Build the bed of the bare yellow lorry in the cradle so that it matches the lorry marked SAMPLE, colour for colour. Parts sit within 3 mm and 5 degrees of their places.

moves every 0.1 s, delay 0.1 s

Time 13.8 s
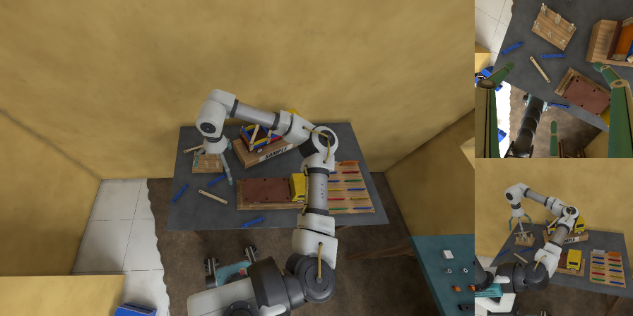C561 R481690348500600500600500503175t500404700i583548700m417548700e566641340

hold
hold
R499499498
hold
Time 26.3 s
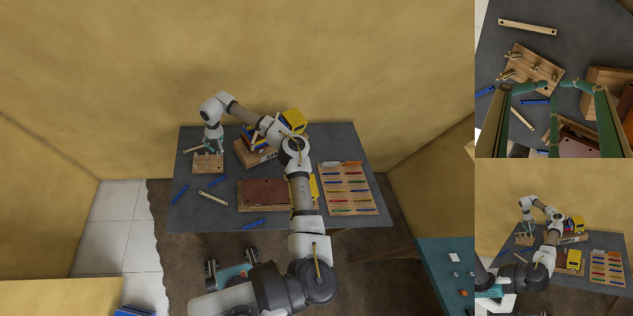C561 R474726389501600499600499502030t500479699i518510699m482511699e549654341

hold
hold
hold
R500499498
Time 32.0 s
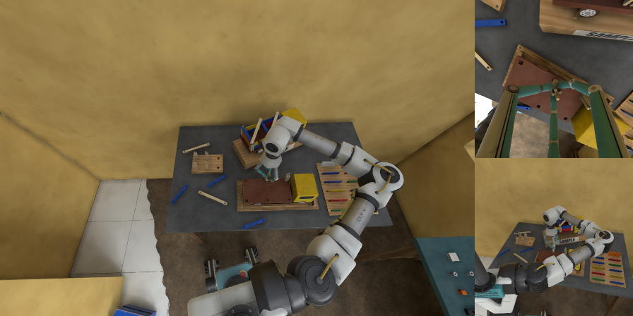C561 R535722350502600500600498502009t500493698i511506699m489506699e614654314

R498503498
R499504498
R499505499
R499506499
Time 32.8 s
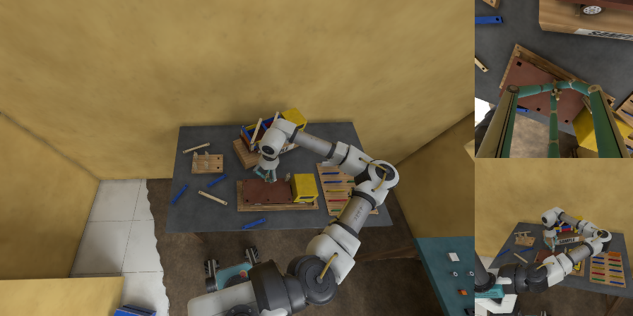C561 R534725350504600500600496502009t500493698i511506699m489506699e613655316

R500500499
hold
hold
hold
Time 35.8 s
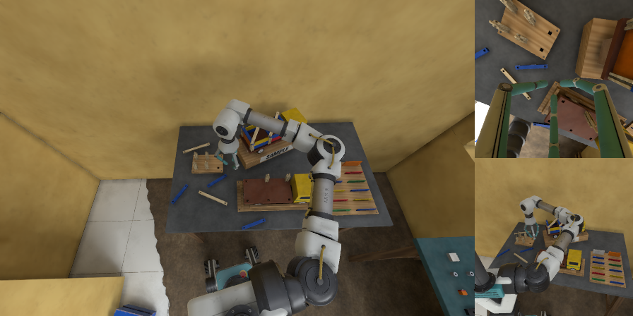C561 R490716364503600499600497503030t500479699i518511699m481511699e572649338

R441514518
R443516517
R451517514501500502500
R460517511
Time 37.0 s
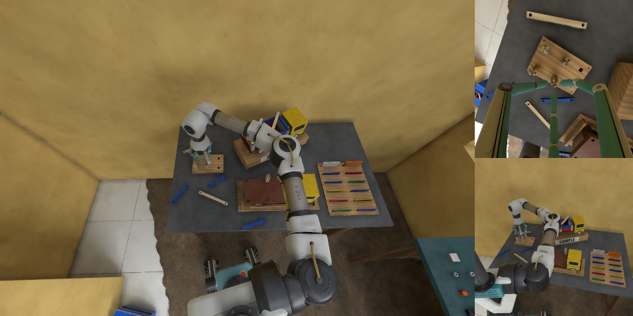C561 R459728374500600500600500502030t500479699i518511699m481511699e542655341

R498523499500498499500
R498528499t500502500i499499500m502499500
R499526499501499500500t500508500i494496500m506496500
R500519498t500503500i499499500m502499500
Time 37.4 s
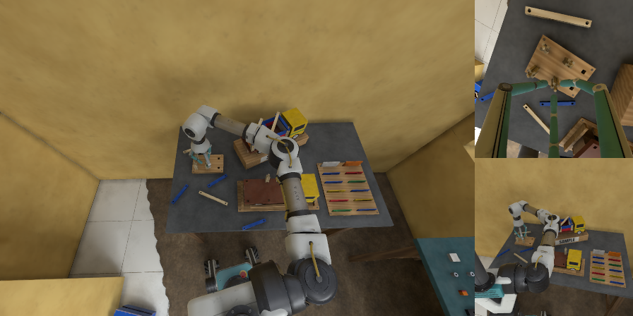C561 R459734374501600500600499504029t500479699i518511699m482511699e541658341

R500511498t500504499i494496499m506497499
R500504499t500501500i499499500m501499500
Rt500504501i497498501m503498501
Rt500503501i501501501m498501501
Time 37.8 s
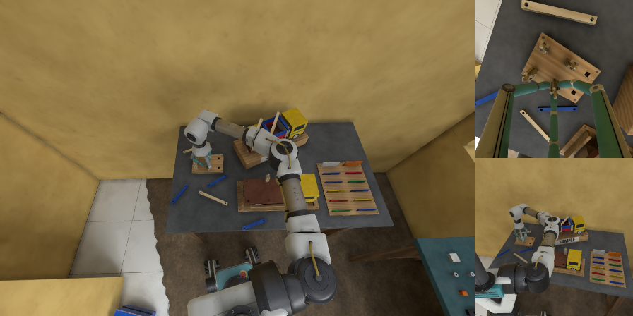C561 R459739374500600500600500504018t500485699i514507699m487508699e541661341

Rt500500499i499500500m501500500
Rt500503498i494497497m506497497
Rt500509497i486493495m514492495
Rt500511497i484492494m516491494
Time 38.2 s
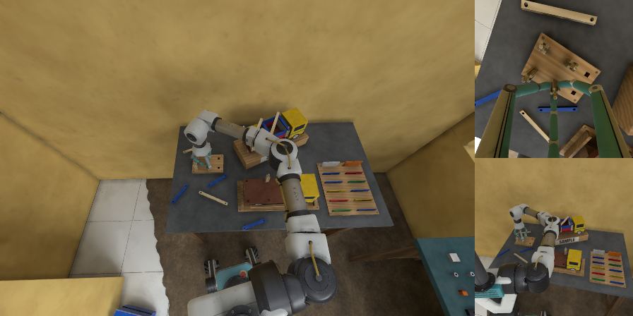C561 R459740374500600500600500504016t500488698i513507699m487507699e542661341

hold
Rm515493495
R499495499m515494495
R499489499
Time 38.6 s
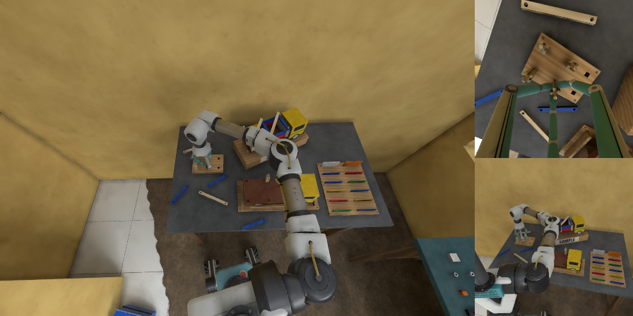C561 R459740374500600500600500504011t500491698i512506699m488505699e542661341

R503481497t500505498m515496495
R510474493
R524471487
R539471479
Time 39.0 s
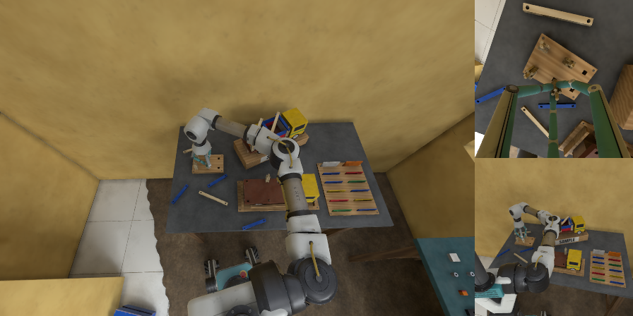C561 R460735374500600501600500504009t500493697i511505698m489505699e543658341

R551473474i485496495m515497495
R558475470500500501500
R560478469
R561480468
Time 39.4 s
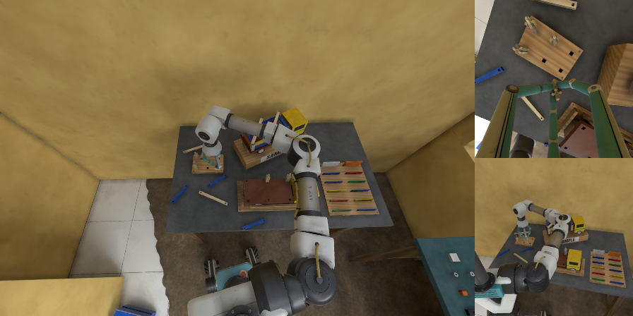C561 R475726367499600501600501505009t500493697i511505699m489505699e561654340

R561482468499500500500
R560485468e563494477
R556489470t500504499m516497495
R549494474
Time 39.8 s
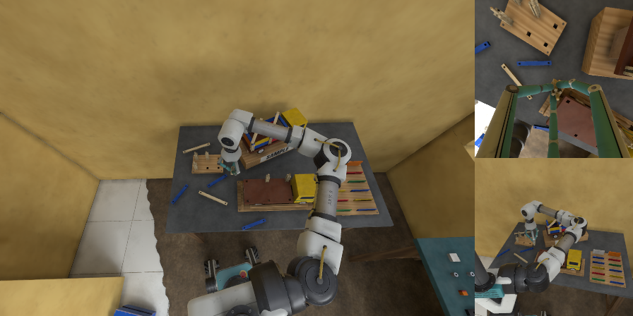C561 R496720356498600502600502504009t500493697i512505699m489505699e584652334

R536501480
R521506488i484497495
R509508494t500503499
hold
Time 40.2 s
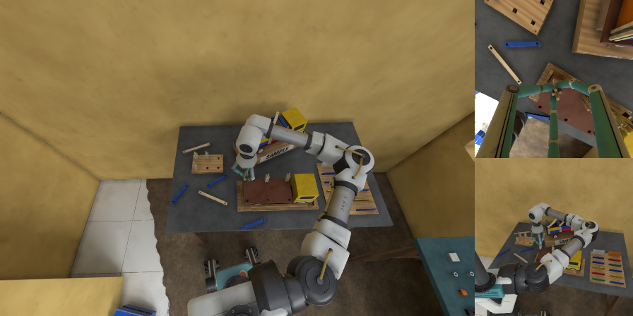C561 R510720349498600501600502504009t500493697i512505699m489506699e597652328

hold
Rm517497495
hold
Rm517497494
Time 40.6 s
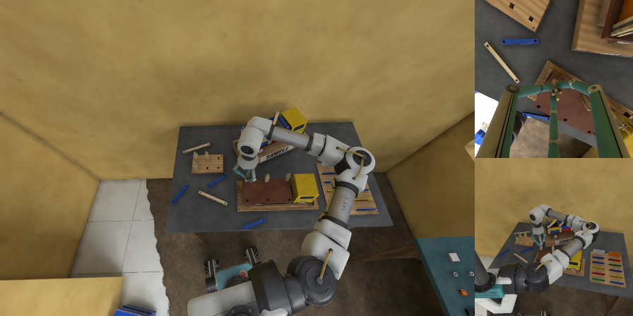C561 R510721349499600501600501504009t500493697i511506699m489506699e597652327

R499499499t500502500
R497501499500502496500i483497495
R494503499499503493500
R494504499499503493500
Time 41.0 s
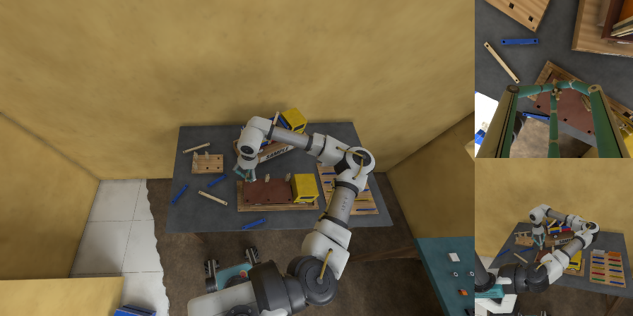C561 R510721349499600501600501504009t500493698i512506699m489506699e597652328

R496505499
R499506498i483497494m517498494
R500506498
R500506498
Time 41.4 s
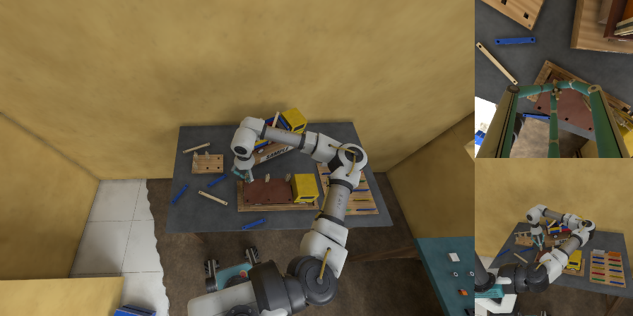C561 R510723349506600499600494501009t500493698i512506699m489506699e592652330

R499505499t500501499m517497494
R499504499
hold
hold
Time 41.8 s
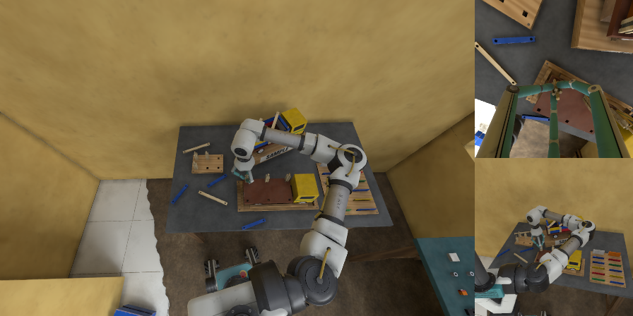C561 R510725349505600499600495501009t500493698i512506699m489506699e592653330

Rt500501500
Ri482498494
hold
Ri490499497m509498497
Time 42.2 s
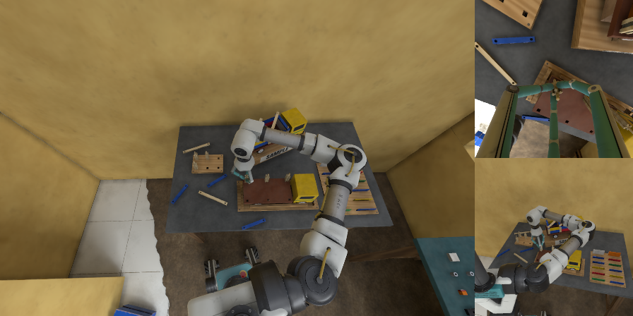C561 R510726349505600499600495501009t500493698i511506699m489506699e592653331

R499499499t500500499i499500500m501500500
Rt500499500i501500500m499500500
Rt500498500i501501500m499501500
Rt500497501i502501500m499501500
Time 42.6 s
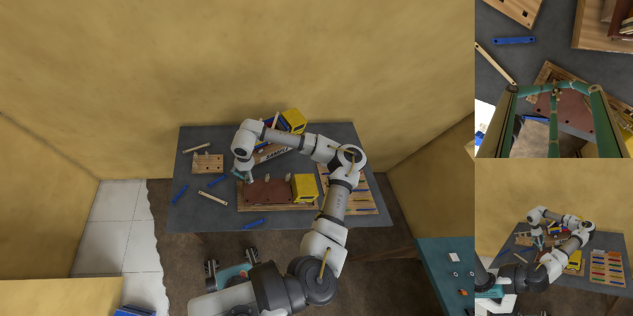C561 R510726349505600499600495501011t500493697i513506699m487506699e592653331

Rt500497500i502502500m499502500
Rt500493501i504503500m497503500
Rt500493501i502502500m498502500
Rt500494501
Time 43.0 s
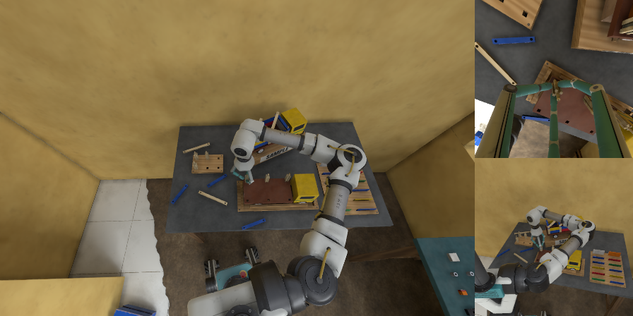C561 R510726349505600499600495501018t500488698i515508699m485509699e592653330

R499496499t500497501
R499491499t500498501
R498482499
R496470501
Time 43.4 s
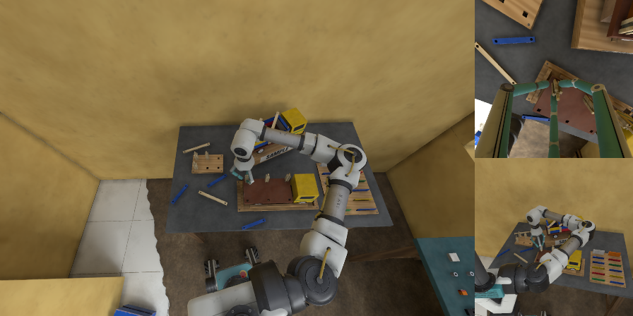C561 R510725349505600499600495501024t500482699i517509699m484509699e592653330

R489463507t500497500i502501500m497501500
R476466518
R462476527500499501500i502501500e463487515
R451489536
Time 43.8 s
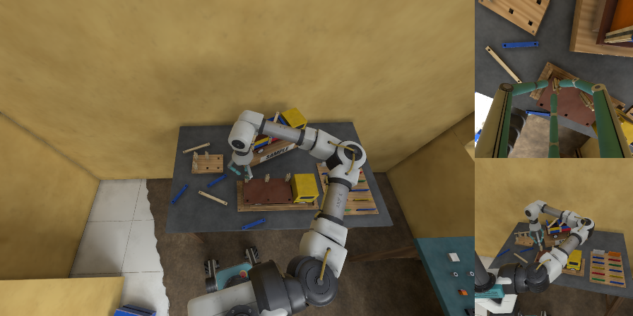C561 R506714352505600499600495501029t500479700i518510699m482510700e588649332

R447499540
R445507541501500502500
R445512541
R446515541501500503500
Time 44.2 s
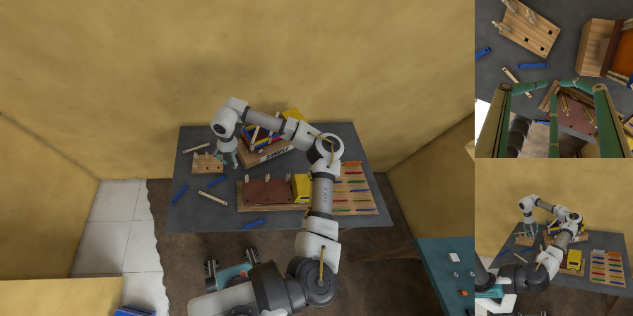C561 R490713365504600499600496502030t500478700i519510699m481511700e570647338

R447516541
R448518540502499503500
R451520537
R458522532
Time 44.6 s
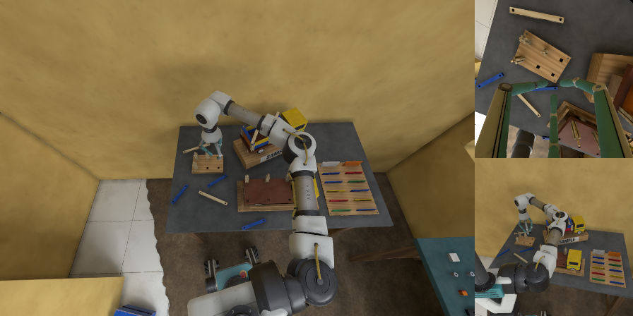C561 R471718379502600498600498502030t500478700i519510699m481511700e550650341

R467521525
R480519515
R490514507
R497507502
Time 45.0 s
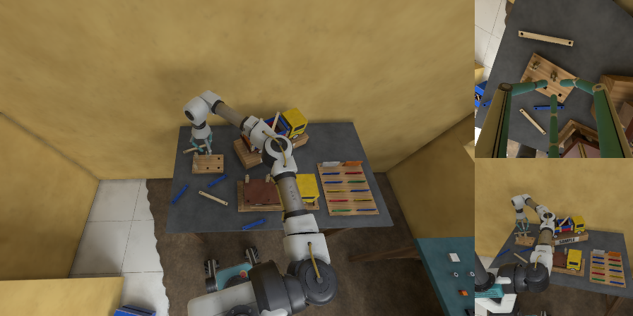C561 R460726388501600499600499503030t500478700i519510699m481511700e534654340

hold
hold
hold
R499505498
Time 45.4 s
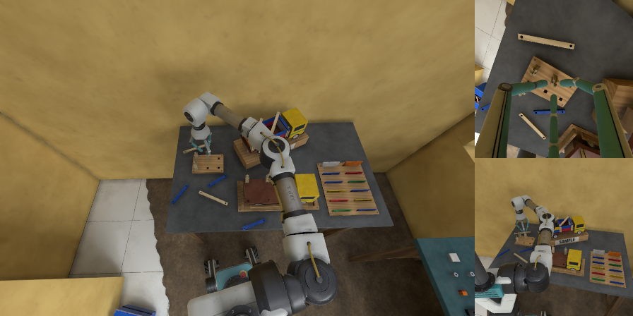C561 R459728389501600500600499503030t500478700i519510699m481511700e533655340

R499512498
R499523498500499500500
R499529499t500503500i498499500m503499500
R500527499t500509500i493496500m507496500
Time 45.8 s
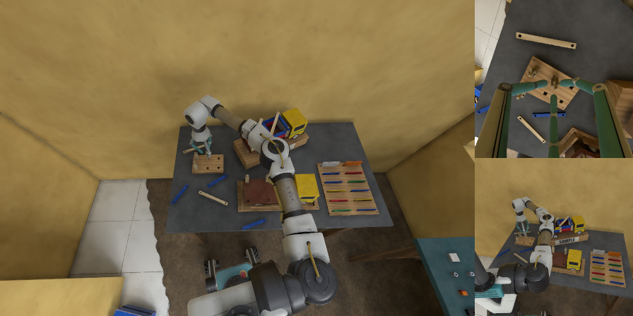C561 R459733389501600500600499503030t500478700i519510699m481511700e533657340

R499520498t500502499i498499499m502499499
R500510498t500506498i492496498m508496498
Rt500504500i497499500m503498500
Rt500503501i502501501
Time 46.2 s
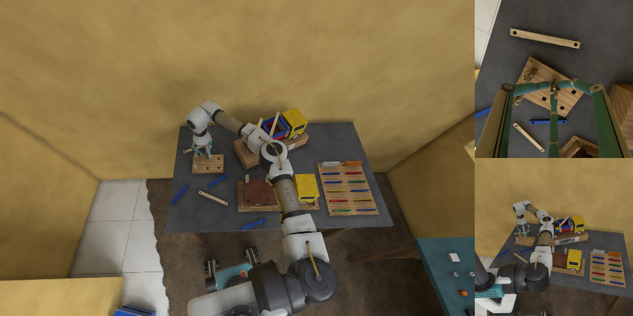C561 R459739389500600500600500504017t500486698i513507698m487507699e533661340

Rt500502501m498502501
Rt500501499i495498498m504498498
Rt500507497i487493496m510495496
Rt500510496i484491494m515491494
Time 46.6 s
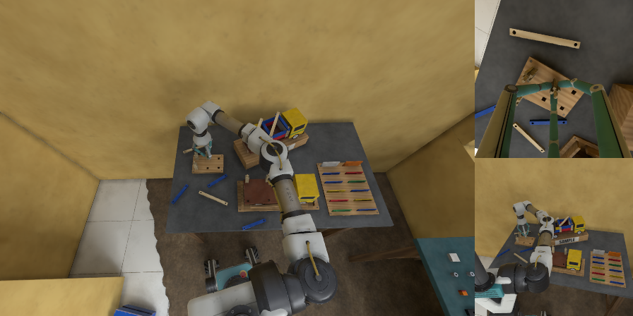C561 R459740389500600500600500504015t500489699i514507699m488507699e533661340

Rt500509497i486493495m515493495
hold
Rt500507498
R499495499i486494495
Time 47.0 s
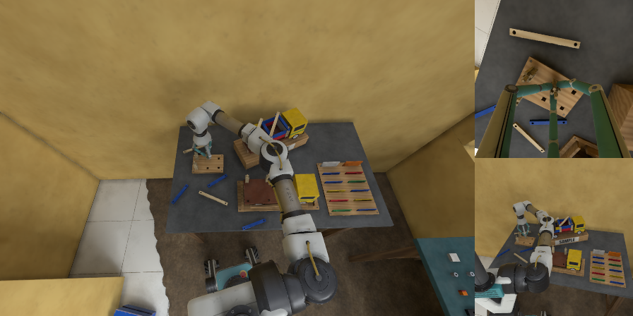C561 R459740389500600500600500504011t500491698i512506699m488505699e533661340

R499490499
R501481495
R504473488t500504498i485496495m514495495
R511469475
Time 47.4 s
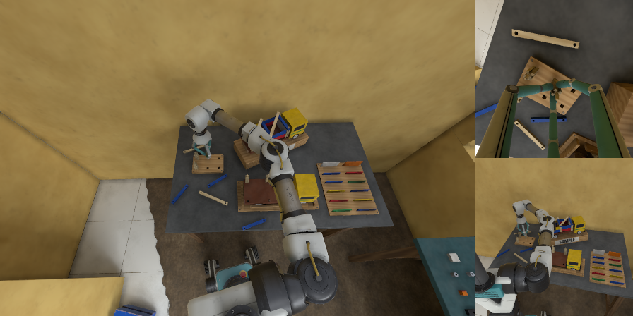C561 R459736389500600500600500504009t500493698i512505698m489504699e533660340

R518470461
R524475450
R528479444t500504499i485497496m515496495
R531484441
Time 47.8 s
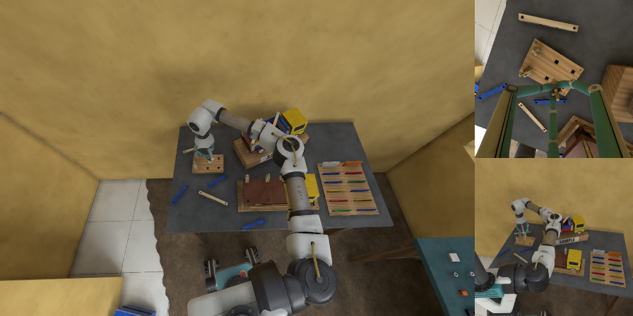C561 R465727376500600501600500504009t500493697i512505698m489504699e545655341

R533487441
R535488443499501499500e546492494
R538489444i484497495
R541490446t500503499
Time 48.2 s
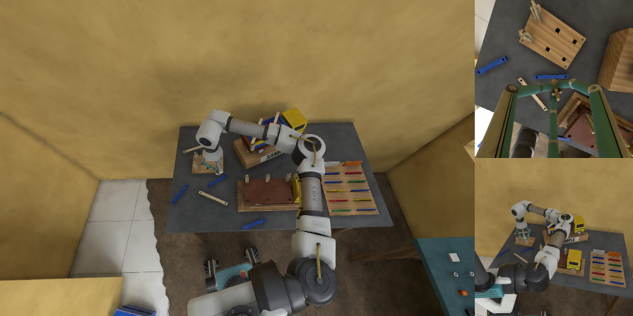C561 R476723357500600501600500503009t500493697i512505699m489505699e562653340

R544492449
R548491454m516497494
R551491458
R554491463499501499500
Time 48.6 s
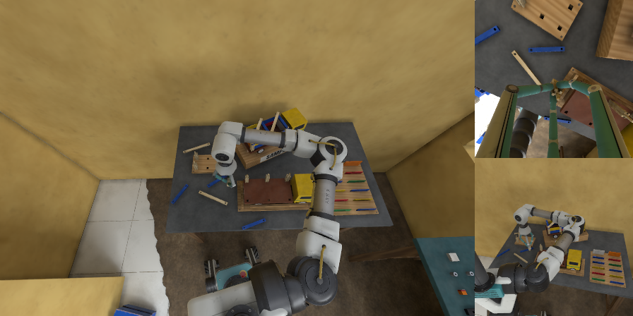C561 R492720341500600501600500503009t500493697i512505699m489505699e578651337

R557491467i484497494
R560491473t500502500
R562491478499500498500
R563492483e560501457
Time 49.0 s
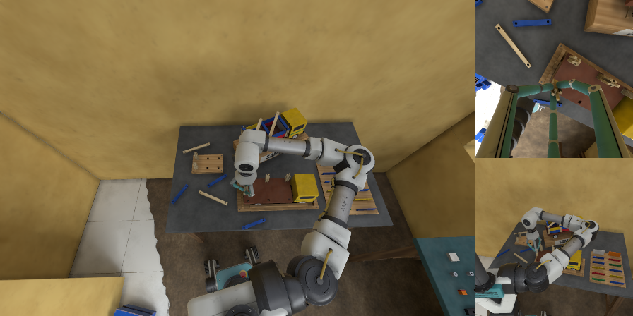C561 R511717330500600501600500502009t500493698i511505699m489505699e596651328

R564492486e561501450
R565494490499501499500
R565495493t500502499
R564498495
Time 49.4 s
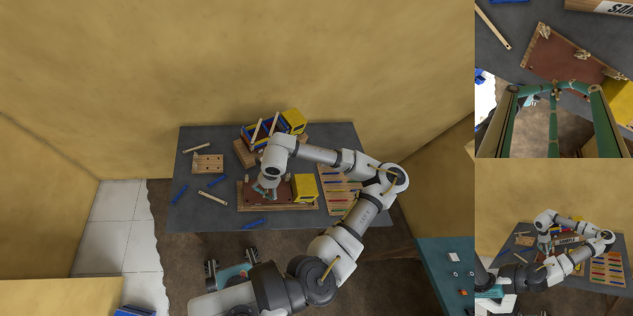C561 R533715326501600501600499502009t500493698i511505699m489505699e616651312

R563502497
R557506498t500501500
R547511499
R532514500i483498494m517497494
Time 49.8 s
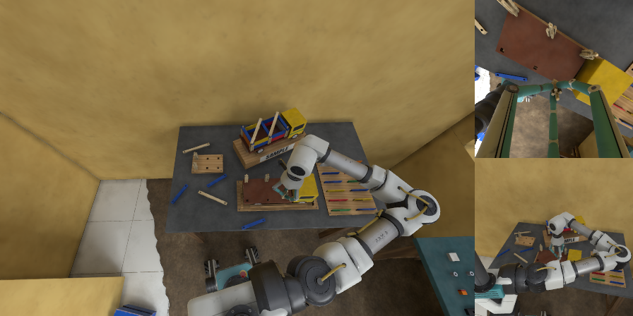C561 R554716326501600500600499501009t500492698i511505699m489505699e631654292

R517514499
R507510499
R501505499
Rm517498494
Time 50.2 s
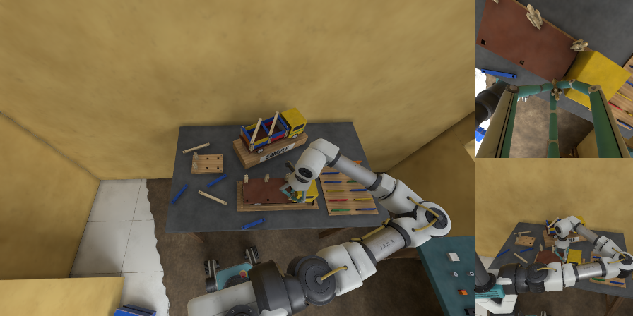C561 R561721326502600500600498502009t500492698i511506699m489505699e636656283

hold
hold
R499499499500500499500
R498501499500498498500
R496503499500496497500
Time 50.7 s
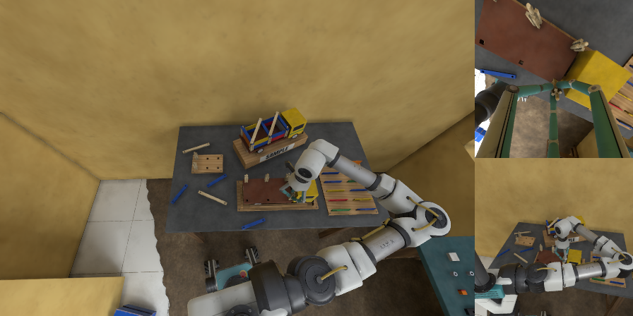C561 R561721326502600500600498502009t500492698i511506699m489505699e636656283

R496505498500496497500
R497505498t499500500
R499505498
R500506499
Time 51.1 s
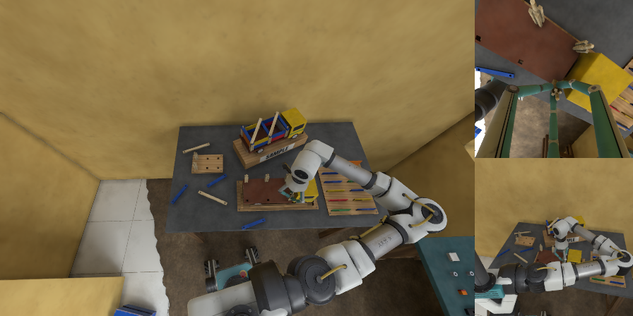C561 R560723326505600500600495505009t500492698i511506699m489505699e635656285

R500506499
R499506499
Ri484497494
hold
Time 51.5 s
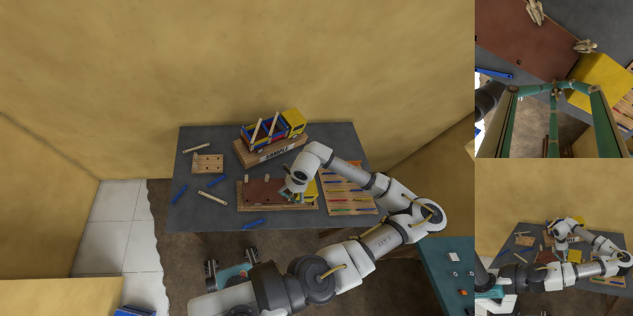C561 R560726326505600500600495505009t500492698i511505699m489505699e635656285

hold
Ri487498496m513498496
Ri496499499m504500499
Rt500499500i501500500m499500500
Rt500498500i501501500m499501500
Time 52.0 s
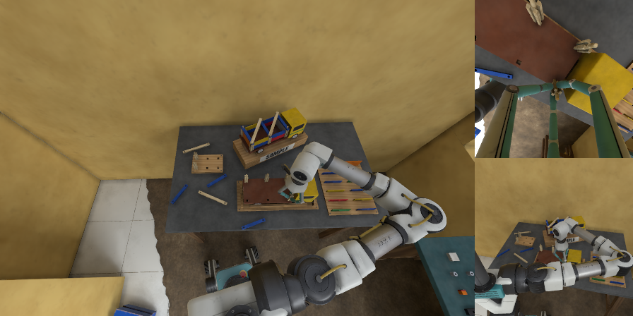C561 R560726326505600500600495505010t500492698i512505699m488505699e635657285

Rt500497500i501501500m499501500
Rt500497500i501502500m499502500
Rt500494500i504503500m497503500
Rt500494501m496503500
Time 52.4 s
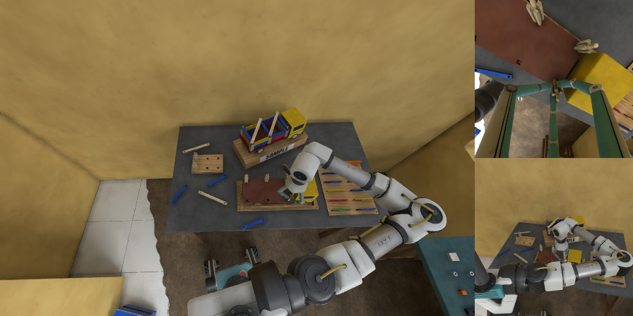C561 R560726326505600500600495505015t500489698i514507699m486506699e635657285

Rt500495501i502502500m498502500
Rt500497501
R499495499
R499489499
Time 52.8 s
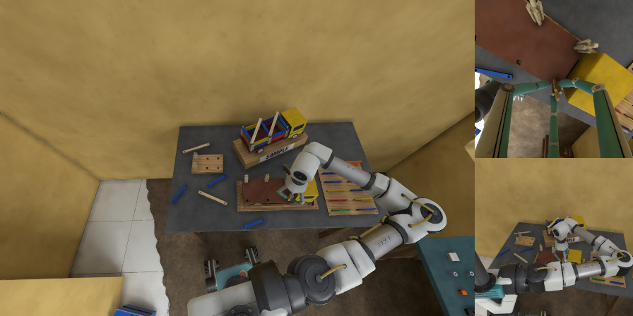C561 R560726326505600500600495505025t500482699i517510699m483509699e635657285

R498477499
R495464500t500498500m499501500
R485456504t500497500i502501500m498501500
R471456511i502501501e483487534
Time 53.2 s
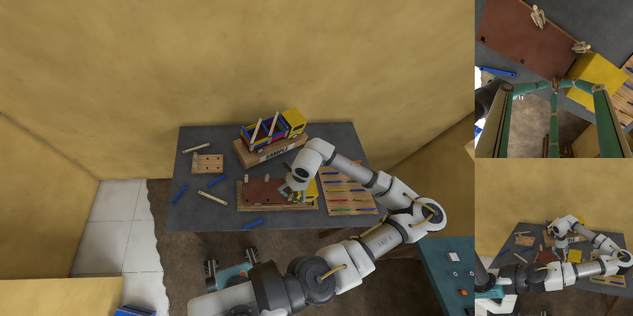C561 R559718326505600500600495505026t500481699i517510699m483510699e634656286

R457465517500500500500e473485547
R446475521
R441486523
R438494524500500501500
